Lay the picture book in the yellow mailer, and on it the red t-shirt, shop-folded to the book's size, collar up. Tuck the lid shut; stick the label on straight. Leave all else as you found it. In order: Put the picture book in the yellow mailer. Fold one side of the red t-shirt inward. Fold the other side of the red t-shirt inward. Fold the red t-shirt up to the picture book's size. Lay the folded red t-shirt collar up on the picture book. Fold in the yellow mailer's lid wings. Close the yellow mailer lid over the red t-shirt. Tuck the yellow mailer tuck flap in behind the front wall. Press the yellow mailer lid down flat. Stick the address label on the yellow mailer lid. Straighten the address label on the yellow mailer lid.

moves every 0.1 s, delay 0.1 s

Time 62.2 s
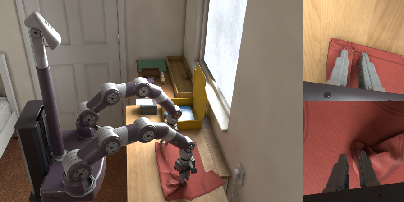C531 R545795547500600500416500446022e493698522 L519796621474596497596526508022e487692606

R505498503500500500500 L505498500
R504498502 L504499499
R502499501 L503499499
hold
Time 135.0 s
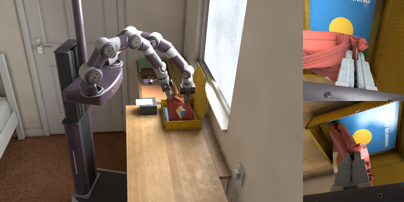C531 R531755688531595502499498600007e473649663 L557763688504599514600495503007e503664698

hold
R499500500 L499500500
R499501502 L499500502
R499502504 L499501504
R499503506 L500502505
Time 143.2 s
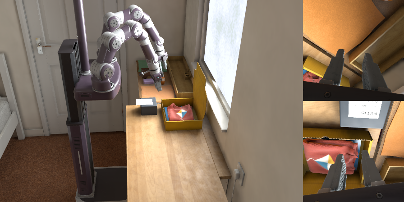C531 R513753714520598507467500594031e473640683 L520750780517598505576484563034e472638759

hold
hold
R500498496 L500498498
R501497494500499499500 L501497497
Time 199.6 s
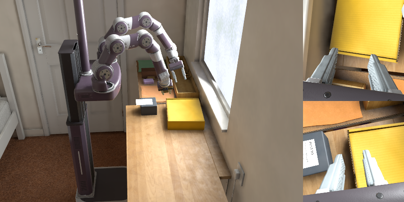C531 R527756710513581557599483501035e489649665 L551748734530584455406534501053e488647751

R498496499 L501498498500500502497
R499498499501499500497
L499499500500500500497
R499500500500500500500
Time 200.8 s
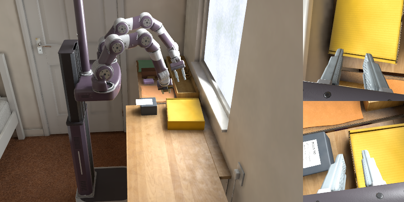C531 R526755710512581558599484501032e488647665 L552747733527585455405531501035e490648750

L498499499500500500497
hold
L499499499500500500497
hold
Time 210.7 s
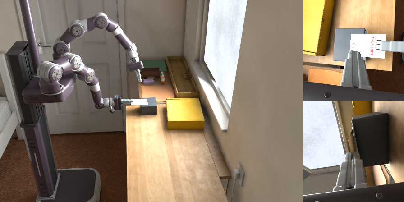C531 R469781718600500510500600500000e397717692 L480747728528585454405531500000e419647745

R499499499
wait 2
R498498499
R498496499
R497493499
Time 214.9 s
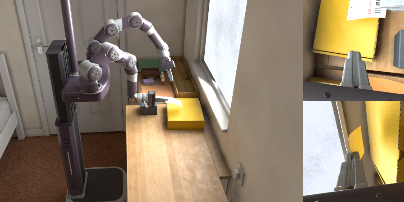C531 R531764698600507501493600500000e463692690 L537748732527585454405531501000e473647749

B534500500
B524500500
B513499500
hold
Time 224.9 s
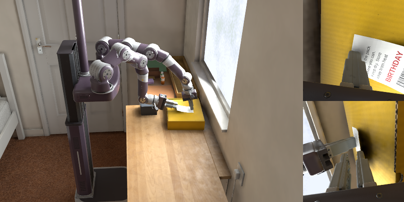C531 R544775698597526501474597500016e480692691 L569782698523597500403523501000e500688714

R494498498
R494497498
R495496499
R495496499
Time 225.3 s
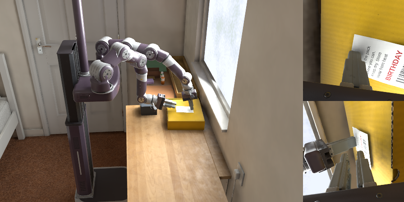C531 R541775698597526501474597500016e479691691 L569782698523597500403523501000e500688714

R496497499
R497498499
hold
R499499499
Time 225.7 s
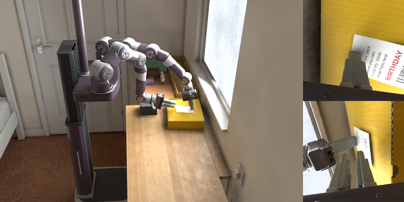C531 R540774697597526501474597500016e478690692 L569782698523597500403523501000e500688714

hold
hold
R498497497499500500504
R497493493499501500514
R495489487500502500500
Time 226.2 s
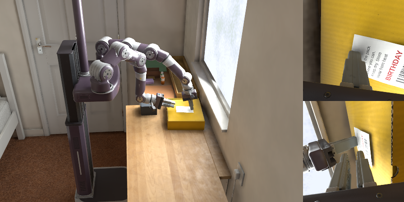C531 R539773697597526501474597500020e478690692 L569782698523597500403523501000e500687714

R493484481500503499514
R492481475500504499500
R492482469500505500510
R493482465500506500500
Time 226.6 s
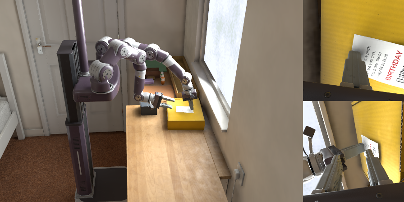C531 R537767689597526497474597501044e478683689 L569782698523597500403523501000e500688714

R494484465500505499509
R494485464500505499500
R495486463500505500510
R495486462500506500500
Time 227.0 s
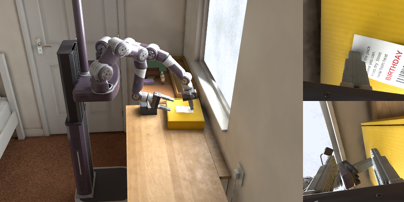C531 R534760673596526490474597503063e481677682 L569782698523597500403523501000e500688714

R495488461499506499509
R497490460499505499500
R497492460500505500507
R498494464500505500500
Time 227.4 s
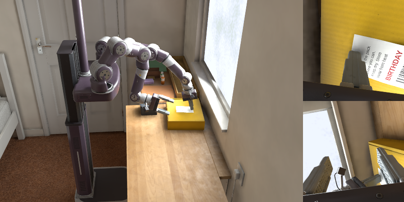C531 R533755656595526483474597504082e486672671 L569782698523597500403523501000e500688714

R499496470500504499500
R499497480500503499500
R499499488
R500499495 L499501500
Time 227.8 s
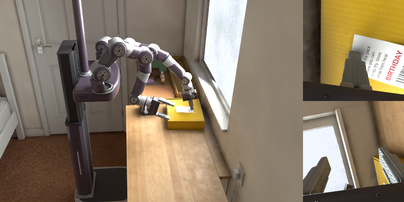C531 R533753643594526478475597506089e490671660 L569782698523597500403523501000e500687714

hold
R499499500
hold
hold
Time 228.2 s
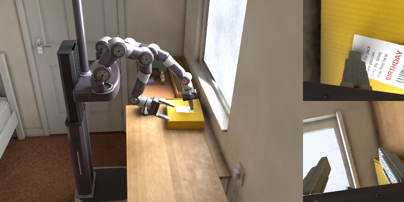C531 R533753641594526477475597506089e490671658 L569782698523597500403523501000e500687714

L498501500
L496501500
L493501500
L490501500
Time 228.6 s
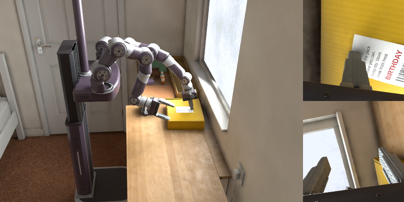C531 R533753641594526477475597506089e490671658 L569782698523597500403523501000e500687714

L487501501
L486501501
R499499501 L486501500
L486501500
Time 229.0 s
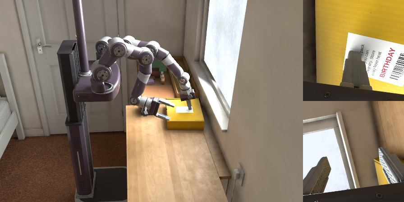C531 R533753641594526477475597506089e490671658 L565782699523597500403523501000e500682714

L487501501
L487501501
L487500501
L487500501
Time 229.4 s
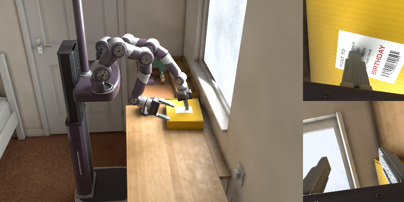C531 R533753641594526477475597506089e490671658 L560782698524597500403524501000e499678713

L487500501
L487500501
L488500501
L488500501
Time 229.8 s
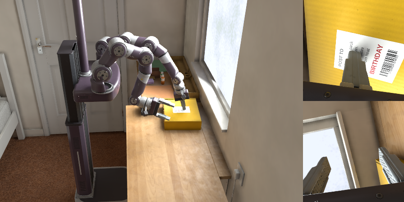C531 R533753641594526477475597506089e490671658 L555782699523597500403523501000e498674712

L487500501
L487500500
L488500500
L488500500
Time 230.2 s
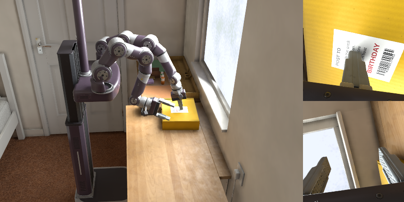C531 R533753641594526477475597506089e490671658 L550782699523597500403523501000e496671712

L489500501
L490501501
L493500500
L495500500
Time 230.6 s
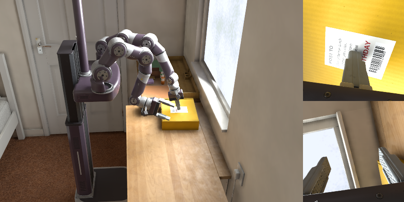C531 R533753641594526477475597506089e490671658 L546783699523597500403523501000e495669711

hold
hold
L497500500
L496499500500498502500
L494498499500497503500
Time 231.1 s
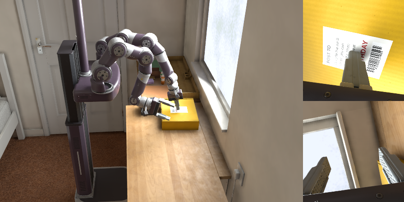C531 R533753641594526477475597506089e490671658 L545783699523597500403523501000e495669711

L494497498499497504500
L494497498499497505500
L493498499500498506500
L492498500500499508500
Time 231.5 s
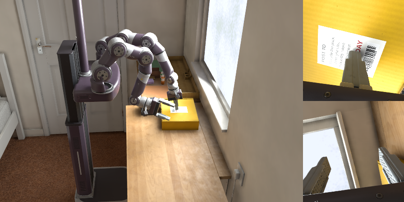C531 R533753641594526477475597506089e490671658 L543782698517599500401517496000e495669711

L491499500499500509500
L492500500499500508500
L493501500500500506500
L495503500500500504500
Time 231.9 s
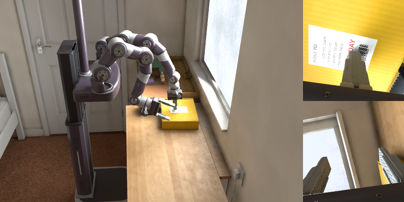C531 R533753641594526477475597506089e490671658 L539782697505600500400505495000e496670711

L498502500
L499501501
L499501501
L499502501
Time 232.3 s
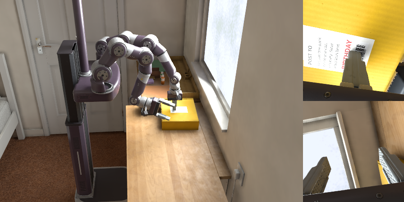C531 R533753641594526477475597506089e490671658 L538783697501600500400501496000e497671711

L499503501
hold
L500500501
L499500501
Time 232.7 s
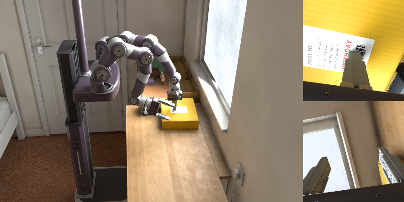C531 R533753641594526477475597506089e490671658 L538783697501600500400501495000e497672711

hold
hold
hold
hold
hold
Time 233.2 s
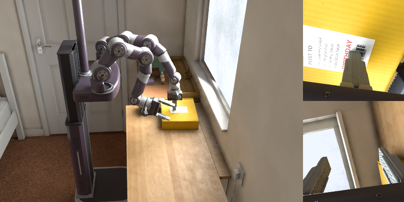C531 R533753641594526477475597506089e490671658 L539783697501600500400501496000e497672711

L498498501
L497495501
L497494500500500499500
L495496500
L494498500
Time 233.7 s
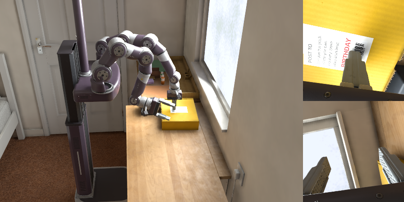C531 R533753641594526477475597506089e490671658 L538782698502600500400502495000e496670711

L493499500
L493499500
L494500500
L495501500
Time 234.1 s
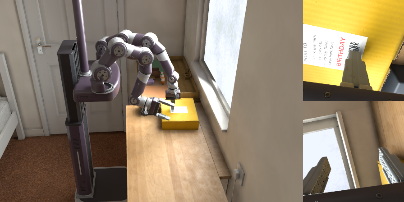C531 R533753641594526477475597506089e490671658 L535782697502600500400502496000e495668711

L496502500
L497502501
L498502501
L499501500
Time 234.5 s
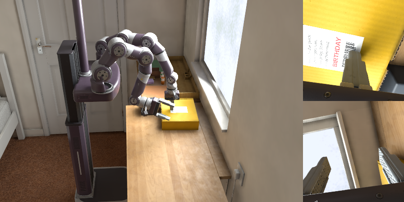C531 R533753641594526477475597506089e490671658 L534783697502600500400502496000e495668711

L499501500
L499502501
L499502501
L499503501
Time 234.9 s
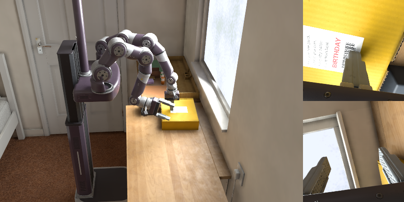C531 R533753641594526477475597506089e490671658 L534783697502600500400502496000e495669711

L499504501
L500499501
hold
L499500500
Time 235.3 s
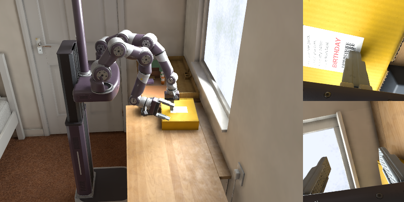C531 R533753641594526477475597506089e490671658 L534783697502600500400502496000e496669711

hold
hold
hold
L498496500
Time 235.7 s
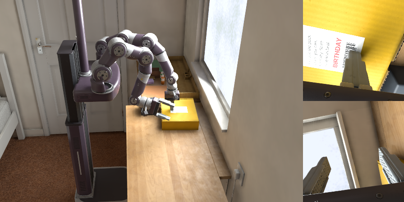C531 R533753641594526477475597506089e490671658 L534783697502600500400502496000e495669711

L498492501500500500506
L499485500
L499479501499500500517
L498473505497500499500
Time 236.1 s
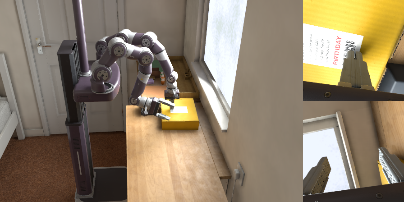C531 R533753641594526477475597506089e490671658 L534780697502600500400502496002e495666711

L496468509495500498517
L493466515493501497500
L492468519493501497514
L491471521494500498500
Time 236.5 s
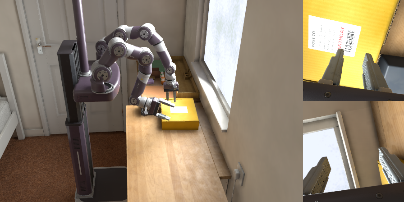C531 R533753641594526477475597506089e490671658 L532767701506600493400505496036e491653716

L491472521494500498511
L490474521494501499500
L489475522493501499510
L488476524493501498500
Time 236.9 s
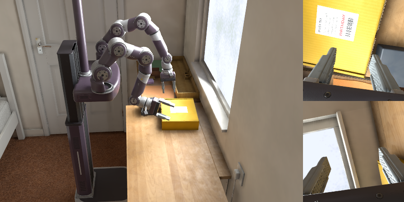C531 R533753641594526477475597506089e490671658 L528755710509598483400509496061e485641726

L487477526494501498511
L486479527494500498500
L486481527494500498506
L488485524495501499500
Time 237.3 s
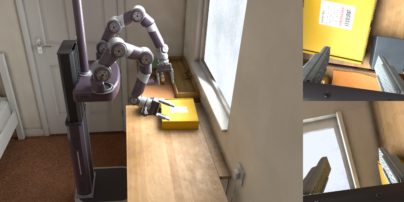C531 R533753641594526477475597506089e490671658 L523745721513595473401512496082e477633736

L490489520497501499500
L493493514498500500500
L495495508499500500500
hold
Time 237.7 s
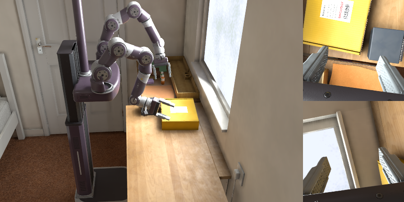C531 R533753641594526477475597506089e490671658 L519740729514593467401514496088e472629743

L498499500500500500503
hold
hold
hold
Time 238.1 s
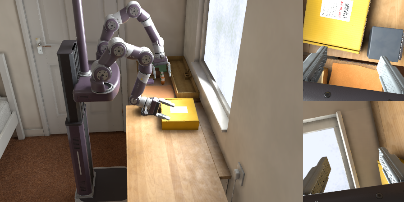C531 R533753641594526477475597506089e490671658 L518739730515593467401514496091e471629744

hold
hold
hold
hold
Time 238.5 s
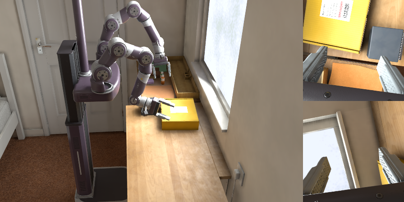C531 R533753641594526477475597506089e490671658 L518739730515593467401514496091e471629744

hold
hold
hold
hold
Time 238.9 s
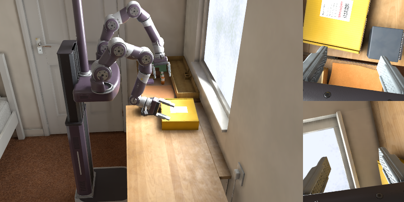C531 R533753641594526477475597506089e490671658 L518739730515593467401514496091e471629744

done
